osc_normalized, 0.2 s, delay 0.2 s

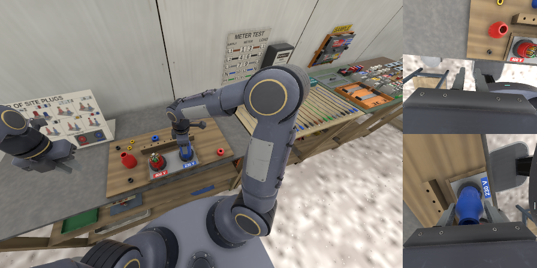R 408 -71 134, 0 0 -100, -98 21 0, 63. L 368 318 249, 1 0 -100, 1 -100 0, 21. Base. Camera 43 -25 678, 58 -21 -78, -34 -94 0

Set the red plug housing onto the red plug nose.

[0.004, -0.003, 0.179, 0.000, 0.000, 0.000, -0.14, 0.135, -0.136, -0.107, -0.001, 0.000, 0.203, -0.10, 0.000, 0.000, 0.000]
